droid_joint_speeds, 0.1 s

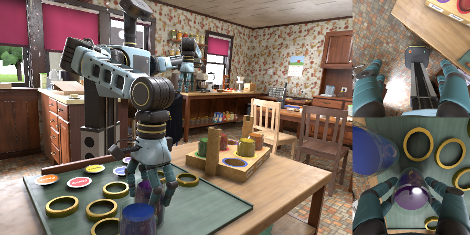R joints 99 78 -116 59 -79 76 12, 420 -633 76, 0 0 -100, -84 54 0, 52, tips 19 -34 131, 19 35 131, -19 36 131, -19 -35 131. L joints 103 43 -80 129 -70 99 -1, 320 102 258, 0 0 -100, 0 -100 0, 112, tips 19 66 131, 19 -66 131, -19 -66 131, -19 66 131. Torso joints 739. Base. Camera 587 -1066 340, -25 95 -19, 96 27 5

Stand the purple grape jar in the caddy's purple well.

[0.26, 0.15, 0.09, 0.38, -0.25, 0.24, 0.27, 0.68, 0.001, 0.019, -0.003, 0.000, -0.027, -0.012, 0.000, -0.023, -0.011, 0.000, 0.029, -0.010, 0.00, 0.02, 0.01, 0.02, 0.00, 0.00, 0.00, 0.00, 0.000, 0.000, 0.000, 0.000, 0.000, 0.000, 0.000, 0.000, 0.000, 0.000, 0.000, 0.000, 0.001, 0.000, 0.000, 0.00]
